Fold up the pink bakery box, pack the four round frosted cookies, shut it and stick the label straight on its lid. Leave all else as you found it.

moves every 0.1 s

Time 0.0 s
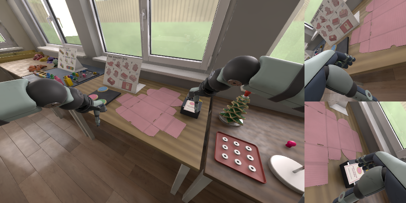C537 R545579349500600500492500600081t513490603i518589604m503590605r489590602e591527273 L436589339500600499507499400081t513510603i518411604m503411605r489410602e399528259 E496537

R500499499 L500499499
R500498499 L500498499
R500495499e499496501 L500495499e501496501
R500490499e500490501 L500490499e500490502
R500485499e500485501 L500486499e500486502
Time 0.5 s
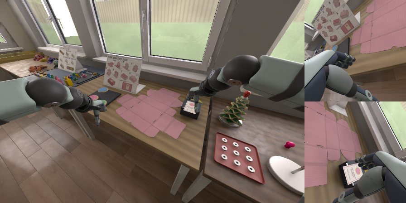C537 R545579349500600499492501600081t513490603i518589604m503590605r489590602e591528273 L435589339500600499508499400081t513510603i518411604m503411605r489410602e399528259 E496537

R500482499e500482501 L500482499e500482502
R500478499e499480501 L500478499e501479501
R500474499e498478500 L500474499e502477500
R500473498e498478500 L500474499e502478500
R500476498e499479501 L500476499e501479501
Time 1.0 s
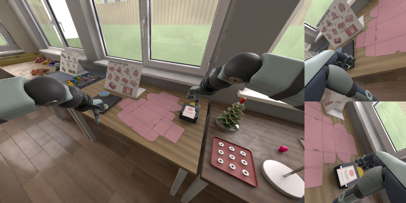C537 R545577349500600499492501600081t513490603i518589604m503590605r489590602e590528273 L435588339500600499508499400081t513510603i518411604m503411605r489410602e399528259 E496537

R500479499e499480501 L500478499e500480501
R500480500e499480501 L500479499e500480501
R500481499e499480501 L500481499e500480502
R500480499e500480501 L500480499e500480502
R500478499e499480501 L500478499e501480501
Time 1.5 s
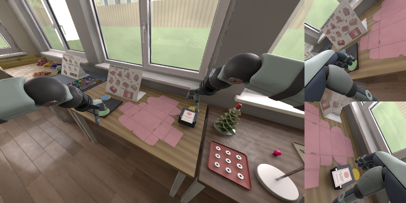C537 R545577349500600499492501600081t513490603i518589604m503590605r489590602e590528273 L435588339500600499508499400081t513510603i518411604m503411605r489410602e399528259 E496537

R500479499e499480501 L500478499e501480501
R500480499e500480501 L500480499e500480502
R500479499e500480501 L500480499e500479502
R500478499e499479501 L500478499e501479501
R500479498e499480501 L500479498e501480501
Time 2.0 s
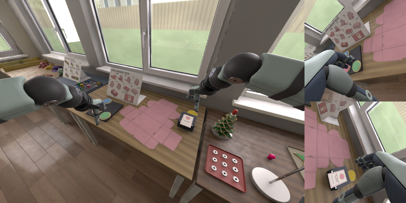C537 R545577349500600499492501600081t513490603i518589604m503590605r489590602e590528273 L435587339500600499508499400081t513510603i518411604m503411605r489410602e399528259 E496537

R500481498e500481501 L501481498e500481502
R500480499e500481502 L500480499e500481502
R501479499e499480502 L500479499e501480502
R500479499e499480501 L500479499e501480501
R500480499e499480501 L500480499e501480501
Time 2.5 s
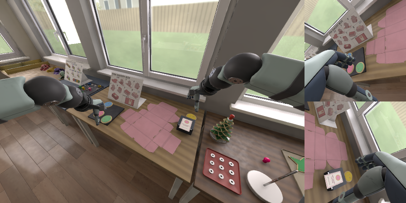C537 R545577349500600499492501600081t513490603i518589604m503590605r489590602e590528273 L436588339500600499508499400081t513510603i518411604m503411605r489410602e399528259 E496537

R500480499e499480501 L500480499e501480502
R500479499e499480501 L500479499e500480502
R500479499e499480502 L500479499e500480502
R500479498e500480502 L500479499e500480501
R500481498e500481502 L500481498e500480502
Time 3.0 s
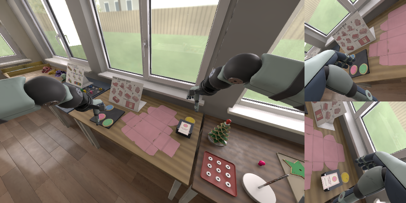C537 R545578349500600499492501600081t513490603i518589604m503590605r489590602e590528273 L436588339500600499507499400081t513510603i518411604m503411605r489410602e399528259 E496537

R500485499e501482502 L500485498e499482503
R500489499e500487502 L500490499e500487503
R500494499e500494502 L500494499e501494502
hold
hold
hold
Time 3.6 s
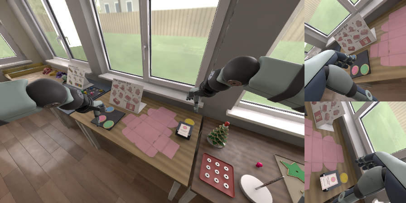C537 R545579349500600499492501600081t513490603i518589604m503590605r489590602e591527273 L435589339500600499508499400081t513510603i518411604m503411605r489410602e399528259 E496537

hold
B501502498
B503509491
B507520480
B511530470
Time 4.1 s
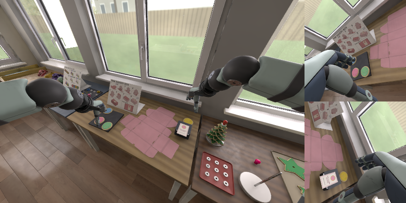C537 R544579349499600500492500600081t513490603i518589604m503590605r489590602e590528275 L435589339499600499507499400081t513510603i518411604m503411605r489410602e398528258 E496537

B515539462
R495499500 B518546454
B520552447
B522557442
B524560439
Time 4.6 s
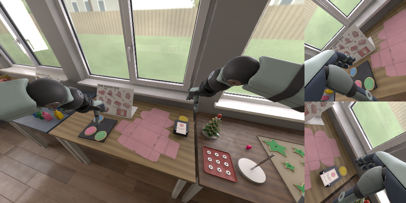C537 R545579349500600499492501600081t513490603i518589604m503590605r489590602e593528275 L435589339500600499508499400081t513510603i518411604m503411605r489410602e401528257 E496537

B525561438
B525561438
L500500500 B524559440
B522555444
B520550449
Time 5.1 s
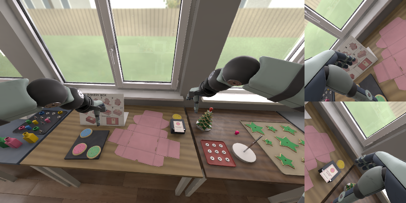C537 R545579349500600499492501600081t513490603i518589604m503590605r489590602e594527274 L436590339500600499507499400081t513510603i518411604m503411605r489410602e402528257 E496537

B517543456
B513535464
B509526473
B506517483
hold
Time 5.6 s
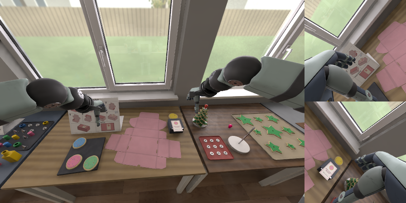C537 R546579348500600499492501600081t513490603i518589604m503590605r489590602e593528273 L436589338500600499507499400081t513510603i518411604m503411605r489410602e400527259 E496537

hold
hold
hold
hold
hold
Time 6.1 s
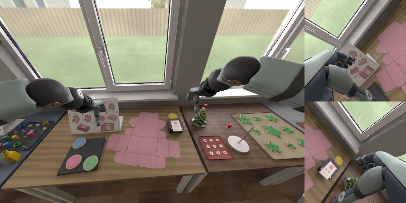C537 R545579349500600499492501600081t513490603i518589604m503590605r489590602e591527273 L435589339500600499508499400081t513510603i518411604m503411605r489410602e398528259 E496537

hold
hold
hold
E501502
E510519
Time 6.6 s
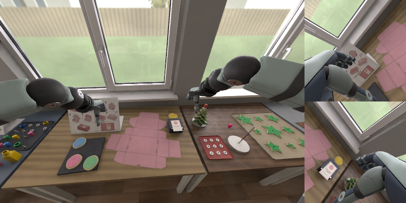C537 R545579349500600499492501600081t513490603i518589604m503590605r489590602e591527273 L436589339500600499507499400081t513510603i518411604m503411605r489410602e399527260 E496538

E525545
E538570
E542577
E533561
hold
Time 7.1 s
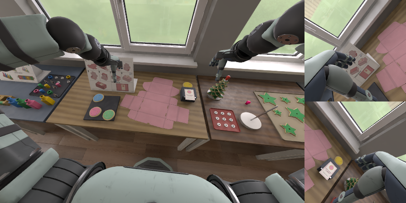C556 R566573342500600499510501599081t513490603i518589604m503590605r489590602e597521260 L456583352500600499489499401081t513510603i518411604m503411605r489410602e406522281 E506556

hold
hold
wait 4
Lt500501500i500498500
Lt500507497i500492496m500495498r500498499
Lt500514493i500486492m500490494r500492496
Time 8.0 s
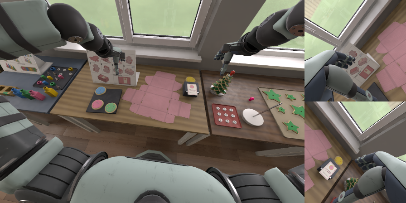C558 R568572342500600499512501599081t513490603i518589604m503590605r489590602e598521259 L458583353500600499488499401081t513512603i518410604m503409605r489410602e406521283 E507558

Lt499517489i500481487m500483488r500488493
Lt500514488i500485489m500487490r500483488
Lt500508492i500491491m500491493r500487490
Lm500494495r500492493
Lt500501498m500496497r500496497
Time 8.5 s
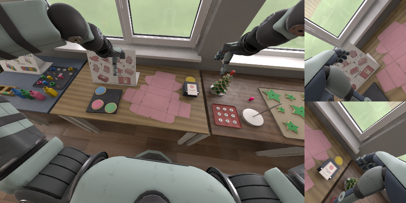C558 R568572342500600499512501599081t513490603i518589604m503590605r489590602e598521259 L458583353500600499488499401081t513530590i518391590m503392592r489391589e406521283 E507558

Lt500501499
L500501500r500499499
L501505503
L501513509498500500500
L502523515497500500500
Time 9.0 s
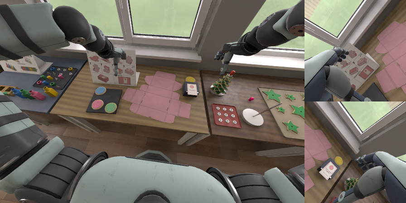C558 R568572342500600500512500599081t513490603i518589604m503590605r489590602e598521259 L459586355500600498488498401081t512531589i518390590m503390591r489389588e408522285 E507558

L503534520497500500500
L503543523497500501500
L502551524497500502500e514525532
L502558523497500502500e515531534
L500565520497500502500e516535532
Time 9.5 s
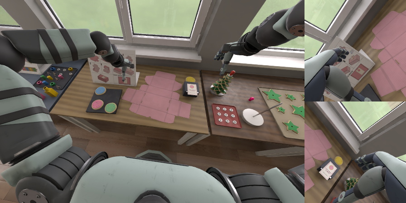C558 R568573341500600499512501599081t513490603i518589604m503590605r489590602e597521258 L460611367497600491488491401081t512531589i518390590m503390591r489389588e414533300 E507558

L499568517497500502500e517537529
L497567512498500503500e516539526
L497563507499500503500e514538521
L497558502499501503500e513536517
L497548500499501503500e511531512
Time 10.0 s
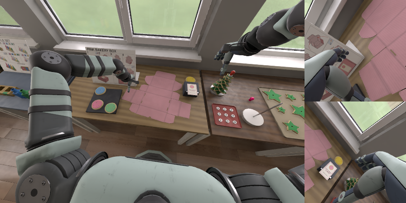C558 R568573341500600499512501599081t513490603i518589604m503590605r489590602e598521258 L459647373492599486488485402081t512531589i518390590m503390591r489389588e422553312 E507558

L497537498
L497525497500500501500
L499511498500500501500
L500502499
hold
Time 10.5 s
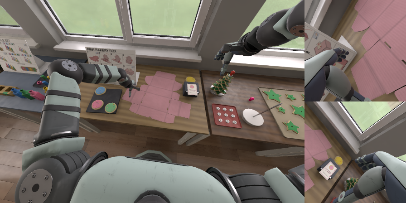C558 R568573341500600499512501599081t513490603i518589604m503590605r489590602e598521258 L458659373489598486488484402081t512531589i518390590m503390591r489389588e425560315 E507558

hold
hold
hold
hold
L499498498
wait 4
Ri498500500m500490501r500495501
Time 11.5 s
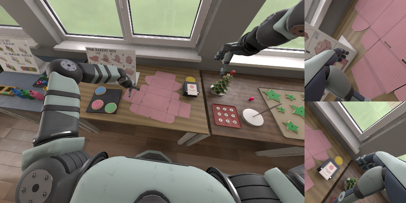C558 R568573341500600499512501599081t513490603i518589604m503589605r489590602e598521258 L458658372489598486488484402081t512531589i518390590m503390591r489389588e424560315 E507558

Ri497500500m500463490r500472498
Ri496500500m501451469r501448478
Ri497500500m502463462r502453460 L500499499
Rm502483471r501474458
Ri499500500
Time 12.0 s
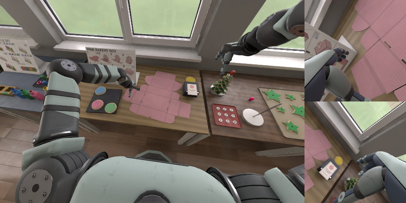C558 R568573341500600499512501599061t513490603i513589604m505538568r491534562e598521258 L458658372489598486488484402081t512531589i518390590m503390591r489389588e425560315 E507558

Rm500498494
Rm500500496r500500496
R499500499m500500497
R499506502
R498516508499499499500
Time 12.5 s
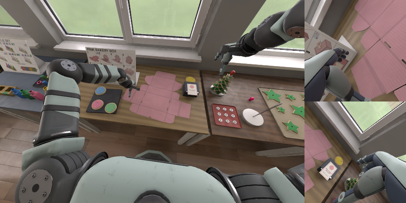C558 R567575342500600499512501599061t513489603i513589604m505537563r491534555e598521259 L458658373489598486488484402081t512531589i518390590m503390591r489389588e425560315 E507558

R496528514498499498500
R494540519497498497500
R492552521496498497500
R490562520496497497500e490523538
R488570517497497497500e490530540
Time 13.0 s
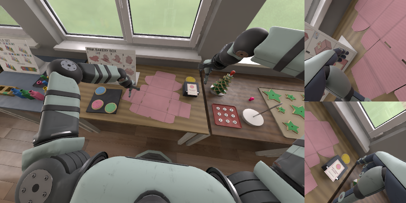C558 R563602352505600492508507599061t513489603i513589604m505537563r491534555e593528274 L458658372489598486488484402081t512531589i518390590m503390591r489389588e425560315 E507558

R486576512497497497500e489533538
R484577506497496498500
R483575500497496499500
R483570494497496500500
R484561491498497500500
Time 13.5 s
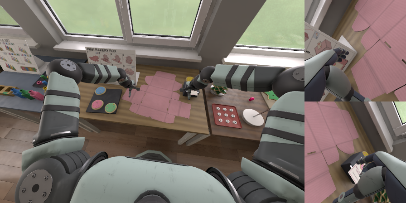C558 R555642353509599486501514599061t513489603i513589604m505537563r491534555e586546291 L458658372490598486488484402081t512531589i518390590m503390591r489389588e425560314 E507558

R487549490498498500500
R490536490499498500500e494525511
R494521493
R497508496
R499501498500500500500
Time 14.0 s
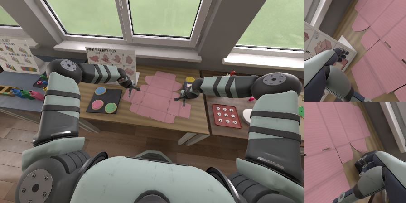C558 R551656350509598485499515599061t513489603i513589604m505537563r491534555e583557296 L458658372490598486488484402081t512531589i518390590m503390591r489389588e425560315 E507558

hold
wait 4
R501498498
hold
hold
hold
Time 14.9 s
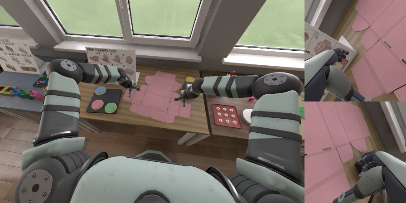C558 R551656349509598485499516599061t513489603i513589604m505537563r491534555e583556296 L458658372490598486488484402081t512531589i518390590m503390591r489389588e425560315 E507558

R503512503 L501512504500501500500
R506525506 L502525509
R506531508 L503531511
R506530508 L503530511
R507529507500501501500 L503529510
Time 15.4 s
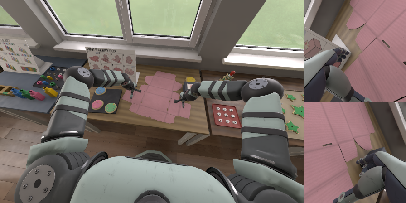C558 R554668353509598484499516599061t513489603i513589604m505537563r491534555e581565299 L459671377489598485487484402081t512531589i518390590m503390591r489389588e431570317 E507558

R506528506 L503528510501501500500
R506525505 L502525508
R505521504 L502520507
R503515504 L502514505
R502510502 L501510503
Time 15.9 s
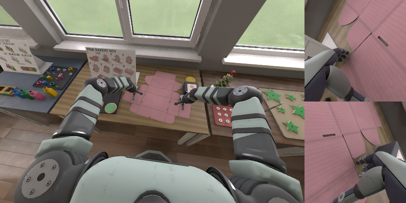C558 R556681356508598484500516599061t513489603i513589604m505537563r491534555e578576300 L460684381489598486486484402081t512531589i518390590m503390591r489389588e438583317 E507558

R502505500 L500505501
hold
hold
hold
R497502497 L501501494m500500502
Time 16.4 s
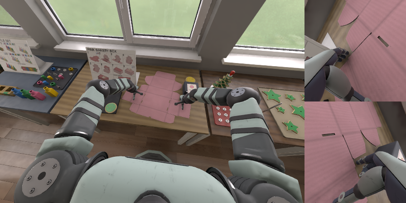C558 R557682358508599485500515599060t513489603i513588604m505537563r491534555e578577301 L461685383490599487486486402081t512531589i518390590m503389590r489389588e440585318 E507558

R493503494 L503500489
R494502492499497500500 L502500485498501500500m501502502
R498502489498494500500e505501498 L498500481
R501501485498491500500i503498501e510500496 L495500474498502500500m502504503e483492499
R502501481499488500500i504496502 L494500468m501505503e479492498
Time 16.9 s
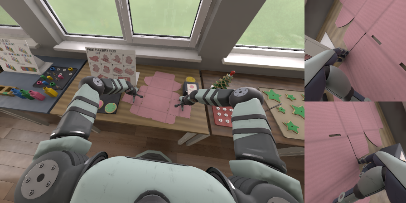C558 R555682354509599486495515599063t513489603i510593602m505537563r491534555e580576299 L461684376490599487485486402081t512531589i518390589m503386590r489389588e434580317 E507558

R503501480499486500500i504494503 L493500465499502501500
R504501479498486500500 L493501465499502501500m501506503
R505502478498487500500i503494502 L494501465498503500500m501506503
R505502477499487500500i502494502 L494501465498503500500i500501501
R505502475498487499500i502492503 L493501465498505500500
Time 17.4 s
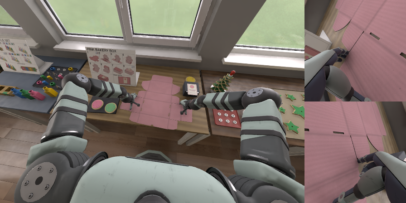C558 R558681344512599489470514594063t513489603i513593602m505537563r491534555e588572296 L457684358488599488480486403081t512531589i518390589m504389590r489389588e423574315 E507558

R505502474498486499500 L493502465498506500500
R505503473498486500500i501491503 L493502465498508500500m500505503
R505503471498487500500i501490504 L493502464498510501500
R506503470498487499500 L493502464498511501500e482499493
R506503469498486499500i501489504 L493502464498511500500e483499493
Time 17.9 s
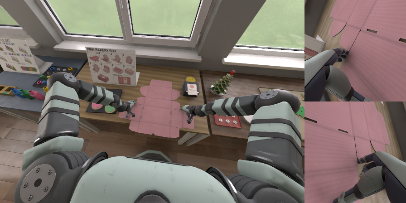C558 R560681332515599493448514585062t513489603i513592603m505537563r491534555e595569291 L454684342487599490466486407081t512531589i517389589m503389591r489389588e414572312 E507558

R505503469498486499500i502489504 L493502464498511500500i501501501e485499493
R506503469498487499500i502489504 L493502465498511501500e486500493
R506504472498488499500 L494502468498510501500m501506503
R505504476498490499500 L495502473498509501500i500502501
R504504480497493499500i503491503 L496502479498507501500
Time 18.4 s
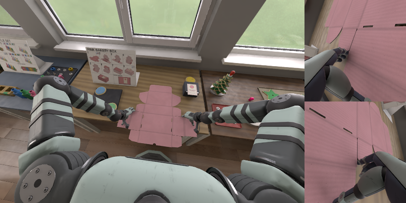C558 R563682320516599497431513572061t513489603i511589604m505537563r491534555e601568287 L451684327485599493450486415081t512531589i518389589m503389591r489389588e407572308 E507558

R503502485497495499500 L497500484498505500500
R503494491i504491503e502495497 L498492492m502505503
R502486498498497499500t500502501i503495502e504489495 L501485498498503501500i500501501
R498486504501495503500t500505501i500502499e503492496 L510486495499508500500m500499500
R495492507504492507500t500508501i498506498e503501497 L518493489499515498500i500499500m499496498
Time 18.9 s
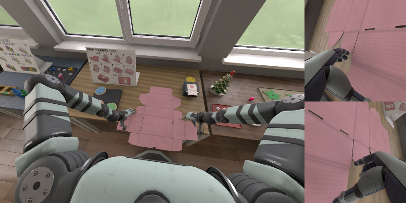C558 R563677318514599498426512566057t513491604i515584606m505537563r491534555e603564284 L452679323484599493442485420081t512531589i518391590m504394593r489389588e405568307 E507558

R495497507504491508500t500509497e505507496 L521498485499518497500
R494498507504490509500t500510494 L522498485499518497500i500499499m500497498
R494498507505490509500t500507494 L522499484499518498500
R494498507505491509500 L522499484500518498500
R494497507505491509500t502497492 L521499484500518497500
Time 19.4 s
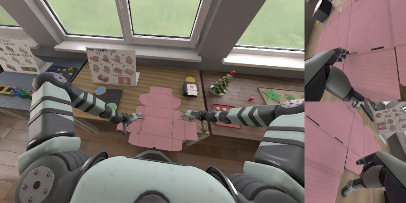C558 R559677323498600507415494552039t509511603i513588604m505538562r491534555e605569282 L464679315487599497418487445081t512531589i518390590m504389591r489389588e409568310 E507558

R494498507505490509500t503494492 L521499484499518497500
R494498506505490509500 L521499484499518497500
R494498507505491509500 L521499485500518497500
R494498508505491509500t506489492 L521499485500518497500
R493498507504491509500t506489493 L521499485500518497500e515504506
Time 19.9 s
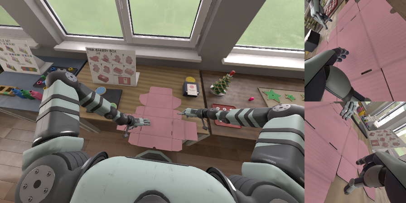C558 R556676327479597514410475535035t507516603i513588604m505540562r491534555e605576282 L476679307492600499403492476081t512531589i518390589m504389591r489389588e417570313 E507558

R493498507504491509500t506489499i500495501m500497500r500500499 L521499485499518497500e515503506
R494498507505491509500t506480502i500499501r501500500 L521499485499518498500
R494498508505490509500t504485499i500497500r500500501 L521499485500518498500
R494498507505491509500t500493494i500496497r500500501 L519499486500517498500
R496499504503495505500t500504490i500492493 L512499491499511498500
